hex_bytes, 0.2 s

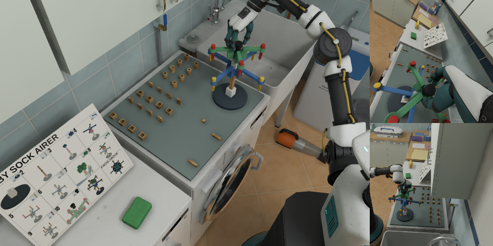R 205 739 963, 0 100 0, -87 0 -50, 41, tips 15 19 124, 24 75 125, 6 75 125, -10 40 66, -22 40 59. Base. Camera 1901, 0 79 62, 100 0 0

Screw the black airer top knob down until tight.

7FA8077FF8057F580CA7C8088398007FF7B98008007B7800800800800800800800800800800
